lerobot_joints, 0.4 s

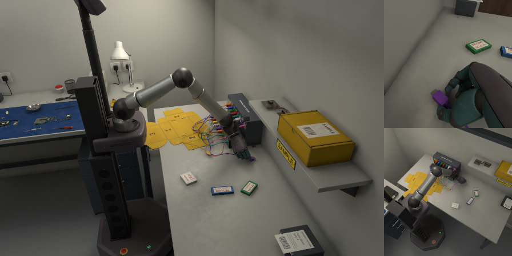R joints 12 62 9 78 95 -46 -14, 690 -191 866, 49 -10 -87, -14 -99 3, 17, tips 15 25 124, 15 69 126, 7 44 72, -10 40 65, -21 40 59. Torso joints 726. Base. Camera 205 -1341 1819, 13 84 -53, 98 -17 -4
{"j1.pos": 11.9, "j2.pos": 62.4, "j3.pos": 8.9, "j4.pos": 78.3, "j5.pos": 95.1, "j6.pos": -45.6, "j7.pos": -13.7, "grip.pos": 18, "thumb_x.pos": 14.7, "thumb_y.pos": 24.5, "thumb_z.pos": 124.4, "index_x.pos": 15.3, "index_y.pos": 69.2, "index_z.pos": 125.6, "middle_x.pos": 6.5, "middle_y.pos": 43.8, "middle_z.pos": 71.9, "ring_x.pos": -9.5, "ring_y.pos": 40.2, "ring_z.pos": 65.3, "little_x.pos": -21.3, "little_y.pos": 39.6, "little_z.pos": 58.7, "t1.pos": 725.7, "forward.pos": 0.0, "left.pos": 0.0, "turn_left.pos": 0.0}

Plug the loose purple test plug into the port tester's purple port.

{"j1.pos": 10.4, "j2.pos": 67.0, "j3.pos": 11.1, "j4.pos": 68.8, "j5.pos": 105.1, "j6.pos": -57.6, "j7.pos": -14.3, "grip.pos": 18, "thumb_x.pos": 14.9, "thumb_y.pos": 24.0, "thumb_z.pos": 124.4, "index_x.pos": 15.3, "index_y.pos": 69.4, "index_z.pos": 125.6, "middle_x.pos": 6.0, "middle_y.pos": 43.8, "middle_z.pos": 74.5, "ring_x.pos": -9.6, "ring_y.pos": 40.2, "ring_z.pos": 65.4, "little_x.pos": -21.3, "little_y.pos": 38.6, "little_z.pos": 59.7, "t1.pos": 725.7, "forward.pos": 0.1, "left.pos": 0.0, "turn_left.pos": 0.0}
